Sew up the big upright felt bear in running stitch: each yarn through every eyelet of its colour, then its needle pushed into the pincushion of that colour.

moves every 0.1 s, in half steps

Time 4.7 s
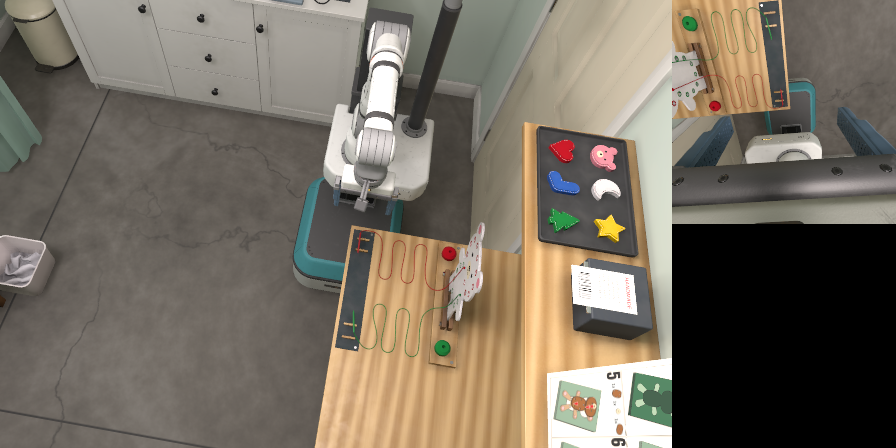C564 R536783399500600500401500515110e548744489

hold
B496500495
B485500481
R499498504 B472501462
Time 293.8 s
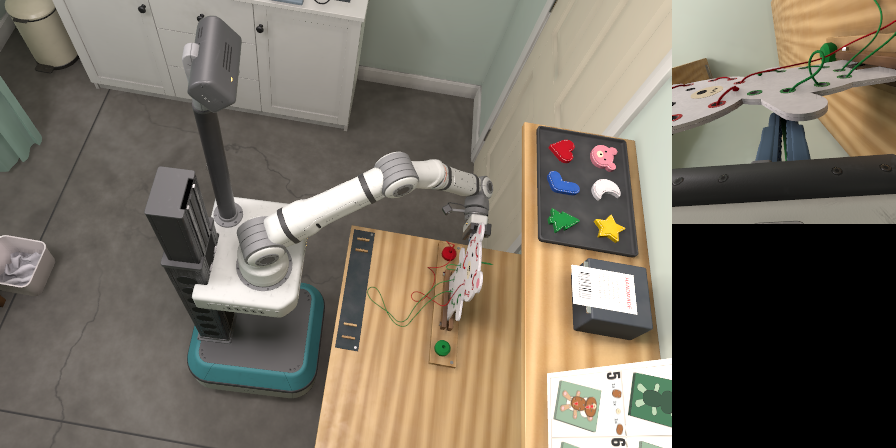C564 R625863402485518403510598516005e560801433

R552482501491512438500
R554478502488514427500
R552478501487514422500
R548478501487512422500
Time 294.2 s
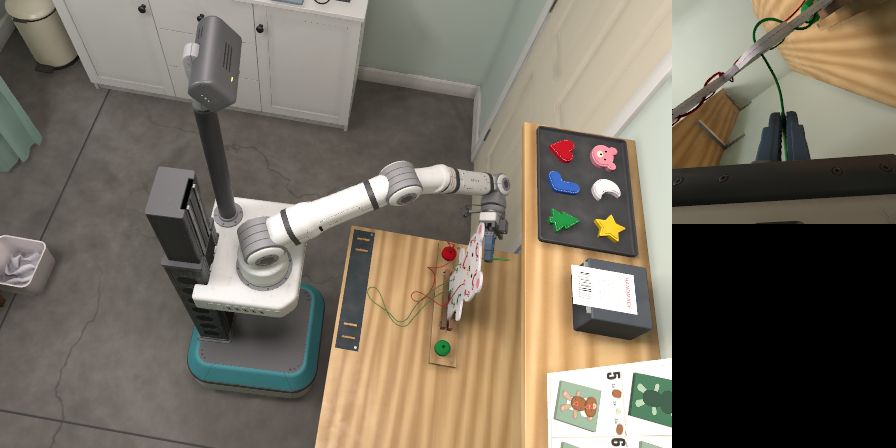C564 R636859402485518403557582506005e564810432

R540480501487514422500
R537482503487514422500
R532488502487514422500
R526488501487514422500
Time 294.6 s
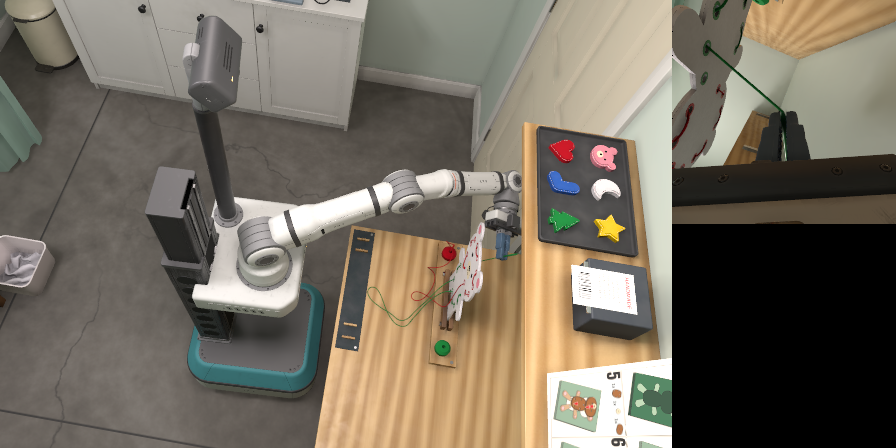C564 R644855402485518403592538492005e567820432

R519490496486514423500
R513492494486514423500
R503496492487514422500
R494500491487514422500
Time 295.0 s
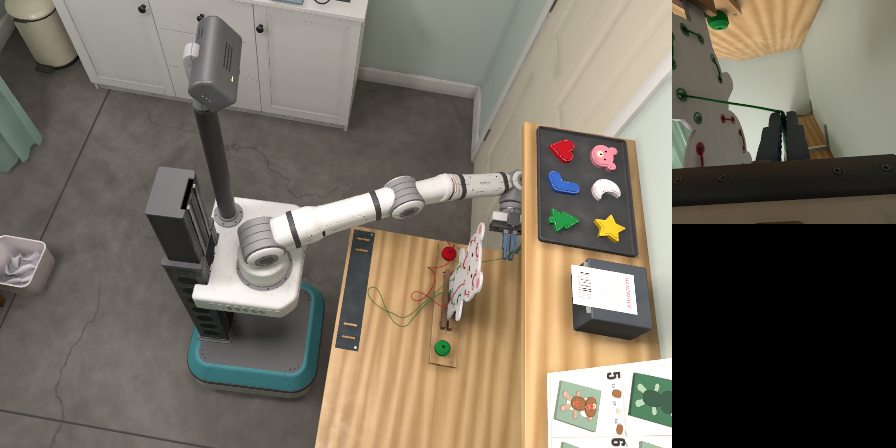C564 R647854401484518403597482481005e568825431

R489504488487514422500
R486506486487514422500
R482506483487514422500
R478506483487516422500
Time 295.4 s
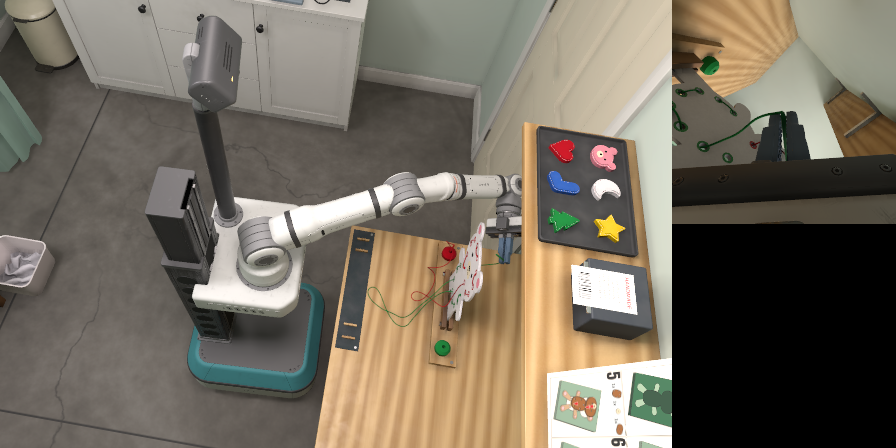C564 R644855398485517403569431477005e567818430

R477508480488516420500
R476508479487514422500
R473506479487514426500
R473506482488512435500
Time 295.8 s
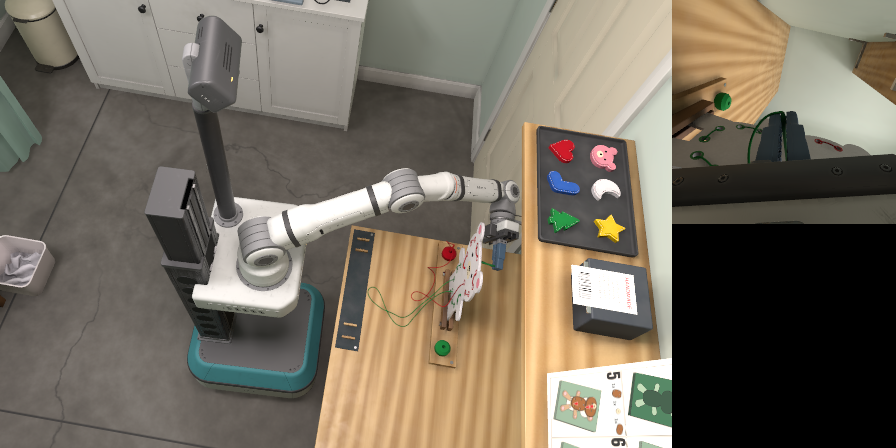C564 R639857394484517403520404480005e566811428

R476504489494508455500
R477502494498504477500
R486500500
R494500501499502497500
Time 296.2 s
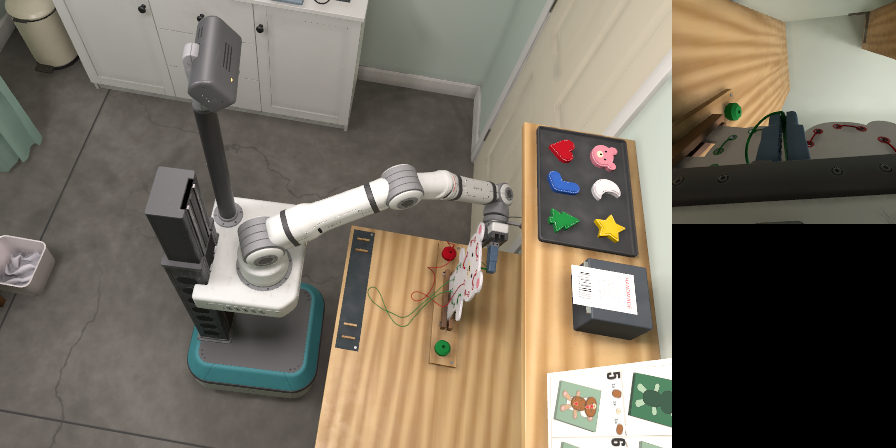C564 R634857393484517403498402483005e564805427

hold
R500500500500500500500
hold
hold
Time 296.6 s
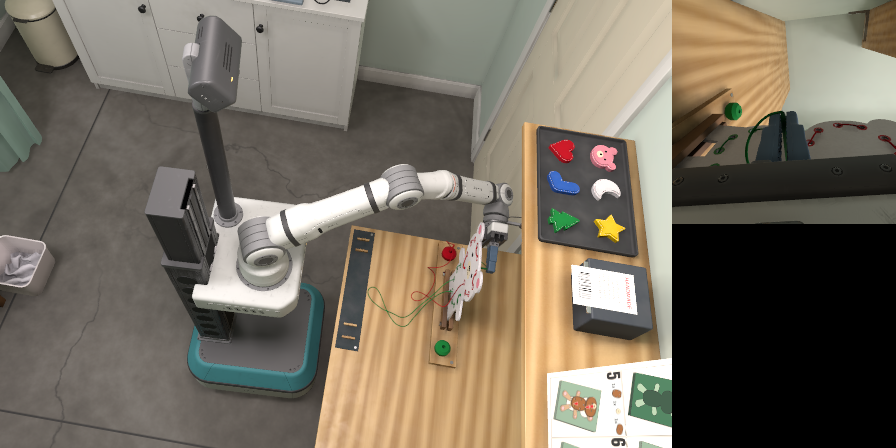C564 R634858393484517403497401483005e564805427

R493500500
R484500502
R476498503
R472498506
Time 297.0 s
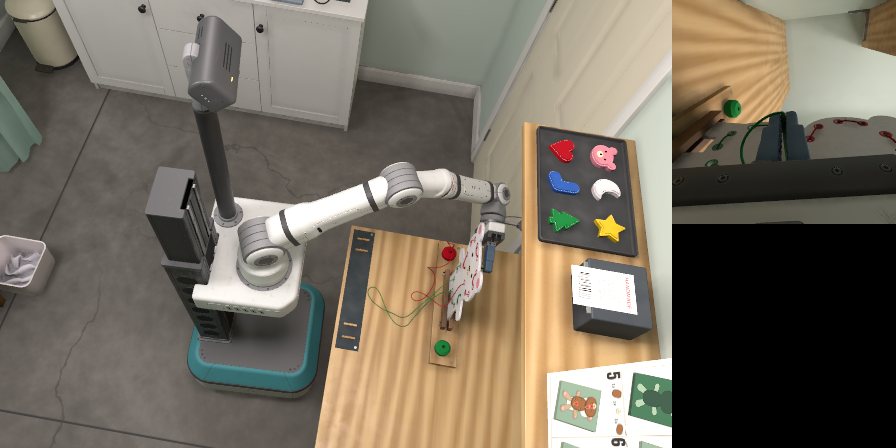C564 R632858393484517403497401483005e563803428

R468498505
R467500507
R468500505
R471500504
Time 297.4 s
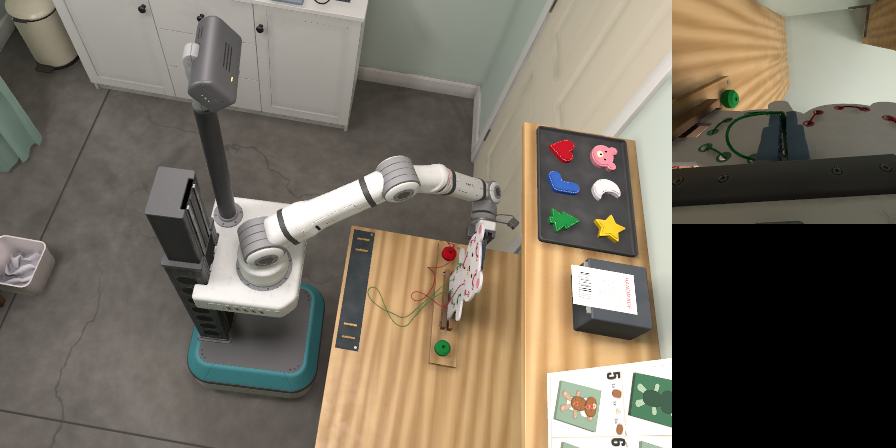C564 R625858394484517403497401483005e560797428

R473500504
R479500503500502500525
R487500501
hold
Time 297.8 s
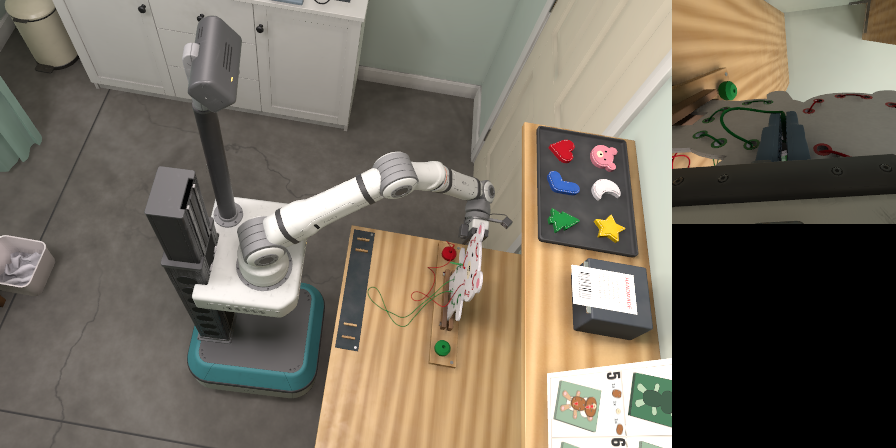C564 R621858395483517403497401483008e558794429

hold
hold
hold
R502498501
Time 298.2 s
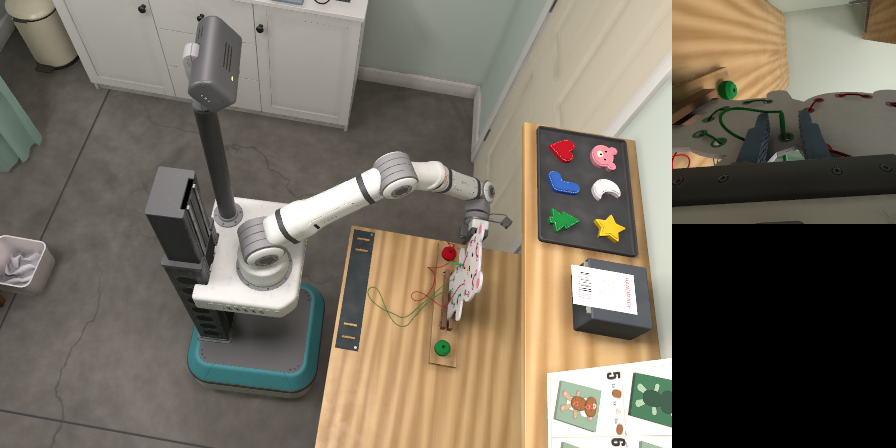C564 R621858395483517403497401483030e558794429

R502498511
R504496522500498500500
R517490533501494503500
R527486539500488507500
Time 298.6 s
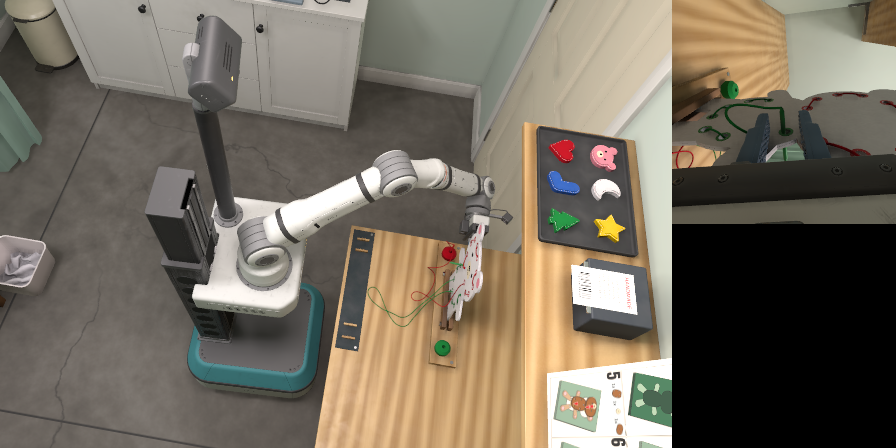C564 R622857399485517403498401483030e558795431

R528486538501484510500
R517486535502482511500
R492486538504484512500
R465490542506488513500
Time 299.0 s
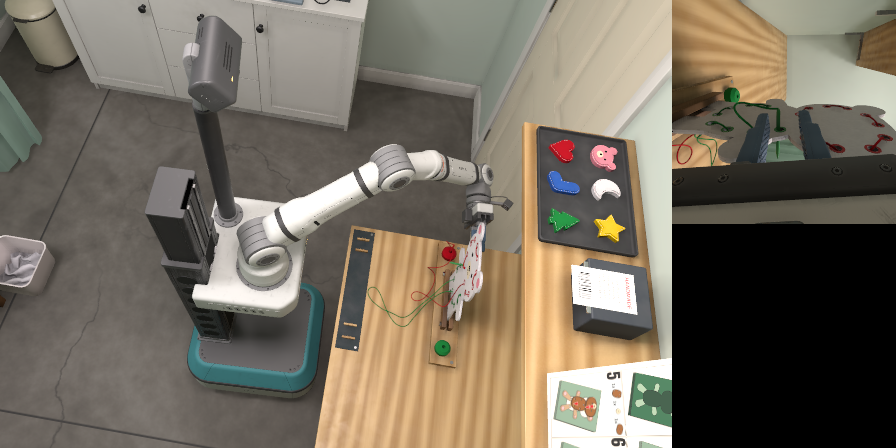C564 R625854407495518402508402482030e555793435

R450494536507494512500
R448498521
R448506494501506496500
R446512473496514488500
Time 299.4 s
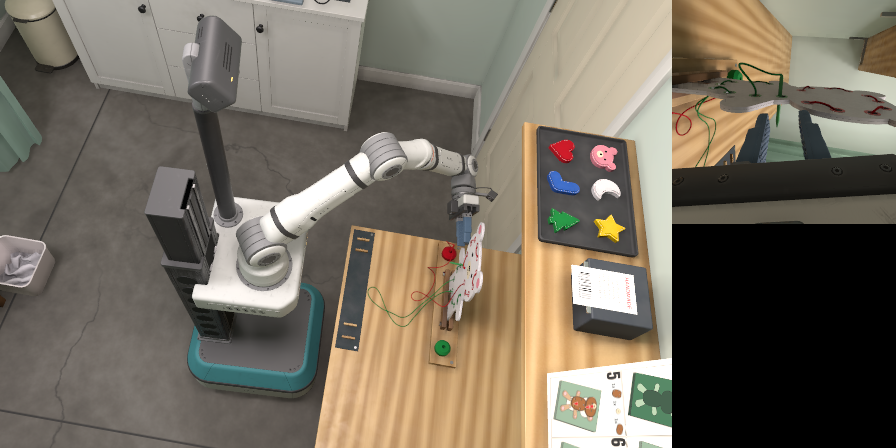C564 R615854411496520402512403479030e549786437

R444516458495520482500
R448516456495518482500
R462514463496512488500
R479508474497506493500
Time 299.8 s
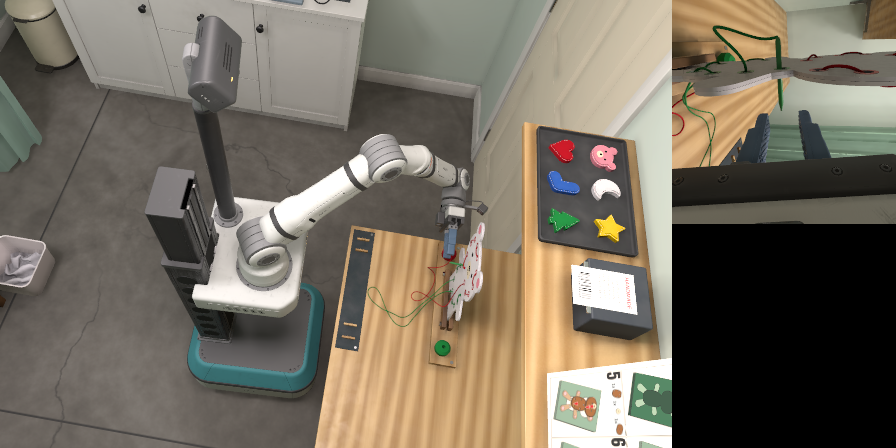C564 R604857403487518402499402482030e549783434

hold
R498500496500502500500
hold
hold
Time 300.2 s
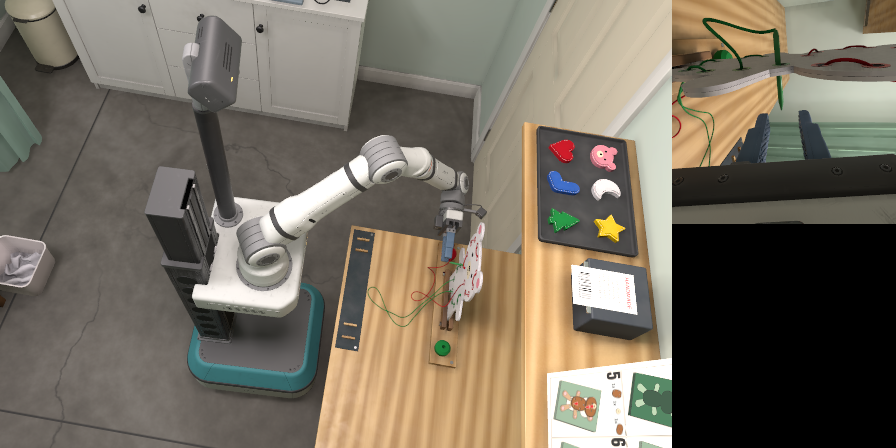C564 R603857401486517403498402483030e549783433

R504502491
R507504483499500497500
R516504479
R526504483499500497497
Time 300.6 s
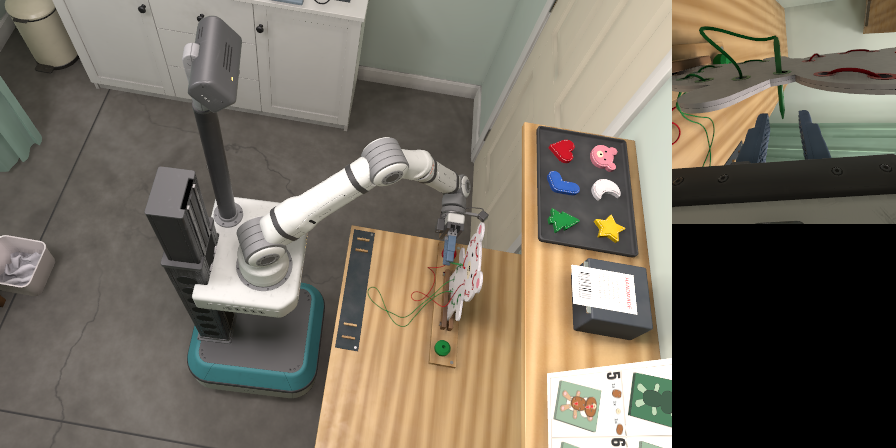C564 R605858398486517403496402483030e550784431

R528502487
R523500491
R512498496500500500497
hold
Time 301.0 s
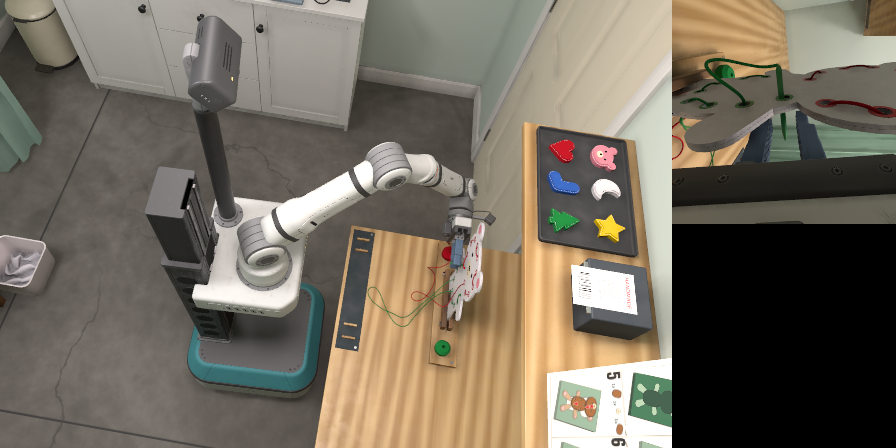C564 R610858396486517403496402483024e553786430

R500500500500500500497
hold
R499500502500500500497
hold
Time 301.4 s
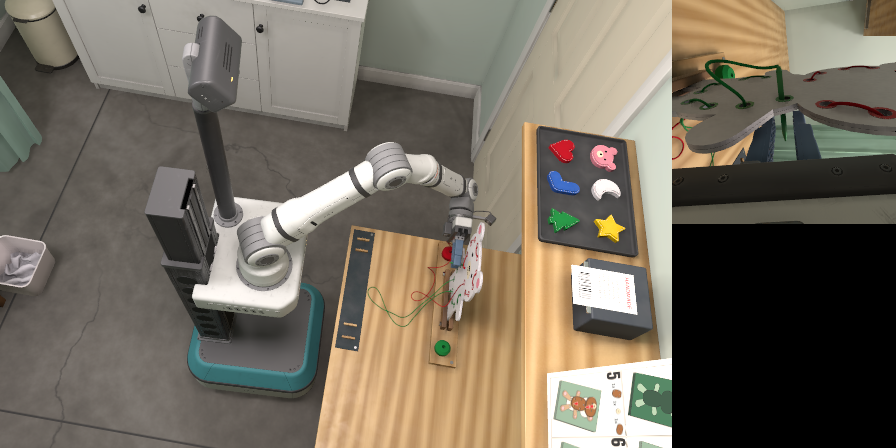C564 R610858396485517403496402483018e553786430

R500500500500500500497
hold
R500500500500500500497
hold
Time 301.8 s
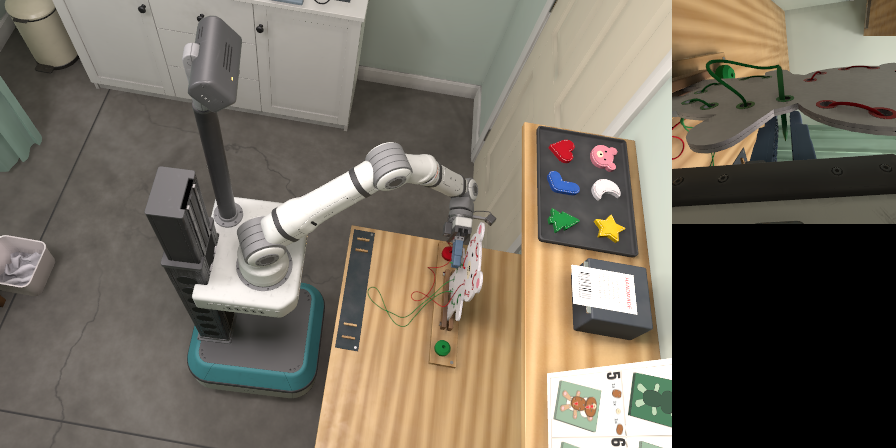C564 R610858396485517403496402483012e553787430

R500498500500500500497
hold
R498498499500500500497
hold
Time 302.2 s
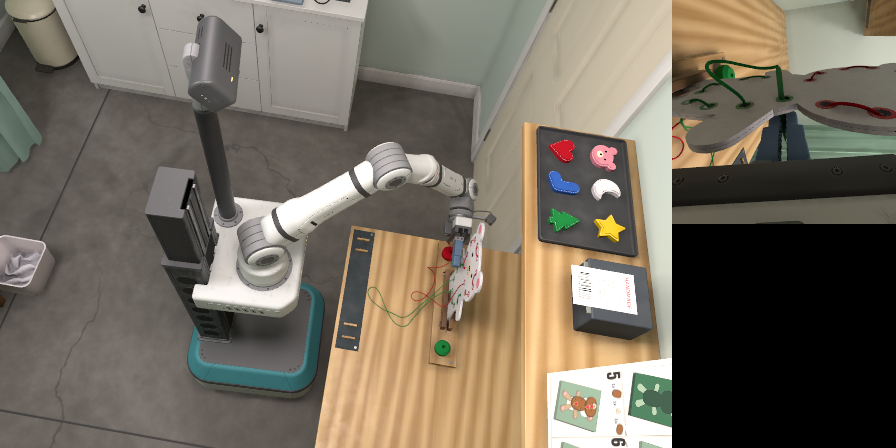C564 R610858396485517403496402483005e553786430

hold
hold
R490500501
R477498502499502502508
R462496503501504503500
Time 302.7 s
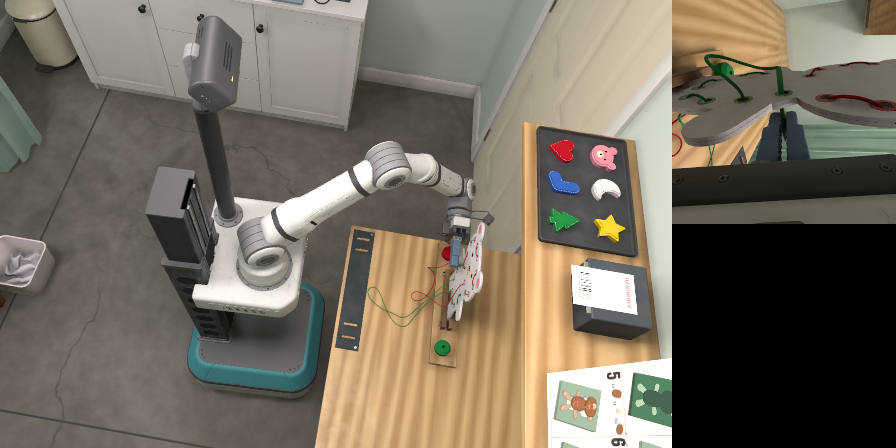C564 R608858396485517403496401483005e552785430

R453494502502506504500
R450492503
R457488503499500502500
R477480502500496500500
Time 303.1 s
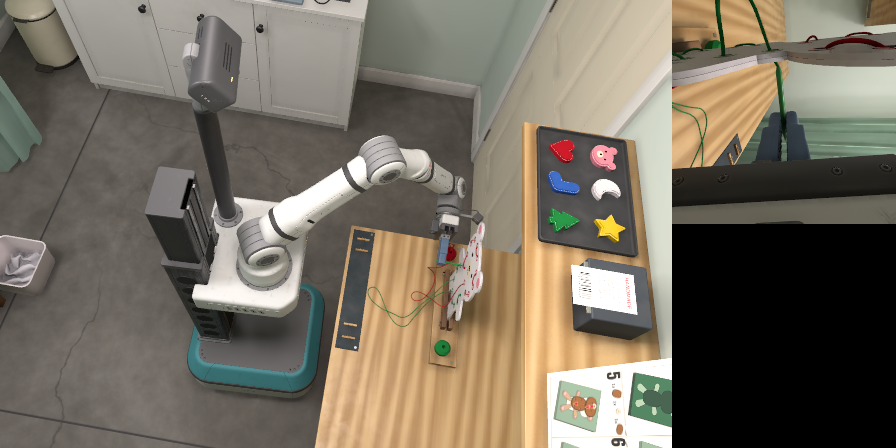C564 R598856397483517403498401483005e547780431

R498472499500496500500
R519478496
R534492496500498500500
R539500495
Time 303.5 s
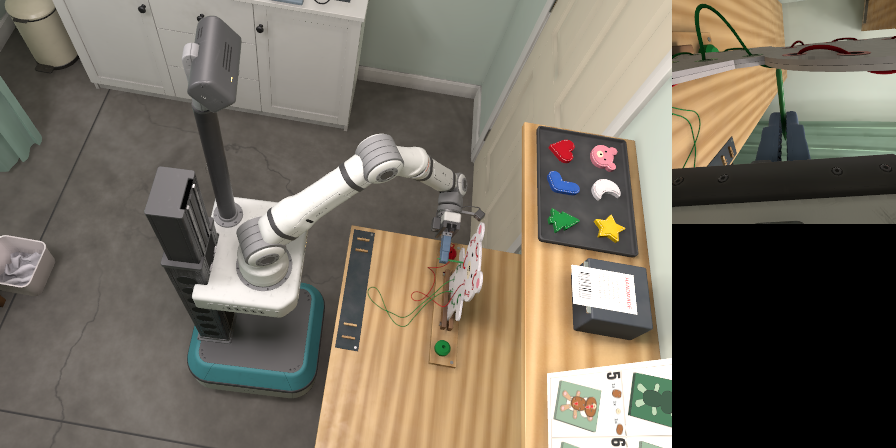C564 R601853397485517403498402483005e546778430

R537498496
R537498496
R538500497
R534500496
